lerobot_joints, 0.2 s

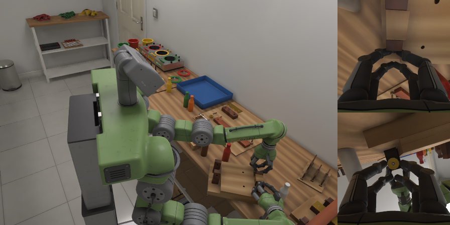R joints 25 -10 74 37 110 -117 -114, 581 -166 80, 37 87 -33, -85 46 26, 26, tips 18 -21 147, 18 21 147, -18 8 143, -18 -9 143. L joints -25 55 25 30 56 -143 53, 633 -57 69, -1 1 -100, -89 46 1, 6, tips 18 11 144, 18 -11 145, -18 -4 146, -18 5 145. Torso joints 608. Base. Camera -41 -665 961, 25 76 -59, 96 -29 4
{"right_j1.pos": 24.5, "right_j2.pos": -9.6, "right_j3.pos": 74.1, "right_j4.pos": 37.5, "right_j5.pos": 110.3, "right_j6.pos": -117.1, "right_j7.pos": -113.7, "right_grip.pos": 20, "right_thumb_x.pos": 18.3, "right_thumb_y.pos": -21.2, "right_thumb_z.pos": 146.6, "right_index_x.pos": 18.4, "right_index_y.pos": 20.6, "right_index_z.pos": 146.5, "right_middle_x.pos": -18.4, "right_middle_y.pos": 8.5, "right_middle_z.pos": 143.5, "right_ring_x.pos": -18.4, "right_ring_y.pos": -8.6, "right_ring_z.pos": 143.4, "left_j1.pos": -24.7, "left_j2.pos": 54.9, "left_j3.pos": 25.0, "left_j4.pos": 29.6, "left_j5.pos": 56.0, "left_j6.pos": -142.6, "left_j7.pos": 53.2, "left_grip.pos": 5, "left_thumb_x.pos": 18.3, "left_thumb_y.pos": 11.0, "left_thumb_z.pos": 144.2, "left_index_x.pos": 18.4, "left_index_y.pos": -11.2, "left_index_z.pos": 144.8, "left_middle_x.pos": -18.4, "left_middle_y.pos": -3.9, "left_middle_z.pos": 145.9, "left_ring_x.pos": -18.4, "left_ring_y.pos": 4.6, "left_ring_z.pos": 145.5, "t1.pos": 608.3, "forward.pos": 0.0, "left.pos": 0.0, "turn_left.pos": 0.0}

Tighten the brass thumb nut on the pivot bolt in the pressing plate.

{"right_j1.pos": 24.3, "right_j2.pos": -17.4, "right_j3.pos": 73.9, "right_j4.pos": 49.6, "right_j5.pos": 104.9, "right_j6.pos": -110.3, "right_j7.pos": -130.4, "right_grip.pos": 7, "right_thumb_x.pos": 18.3, "right_thumb_y.pos": -18.2, "right_thumb_z.pos": 145.6, "right_index_x.pos": 18.4, "right_index_y.pos": 16.6, "right_index_z.pos": 145.5, "right_middle_x.pos": -18.4, "right_middle_y.pos": 11.5, "right_middle_z.pos": 145.4, "right_ring_x.pos": -18.4, "right_ring_y.pos": -11.6, "right_ring_z.pos": 145.4, "left_j1.pos": -24.7, "left_j2.pos": 55.2, "left_j3.pos": 24.8, "left_j4.pos": 29.6, "left_j5.pos": 55.8, "left_j6.pos": -142.4, "left_j7.pos": 53.1, "left_grip.pos": 0, "left_thumb_x.pos": 18.4, "left_thumb_y.pos": -27.0, "left_thumb_z.pos": 115.2, "left_index_x.pos": 18.4, "left_index_y.pos": 41.0, "left_index_z.pos": 95.7, "left_middle_x.pos": -18.4, "left_middle_y.pos": 48.1, "left_middle_z.pos": 88.0, "left_ring_x.pos": -18.4, "left_ring_y.pos": -47.4, "left_ring_z.pos": 89.6, "t1.pos": 608.4, "forward.pos": 0.0, "left.pos": 0.1, "turn_left.pos": 0.0}
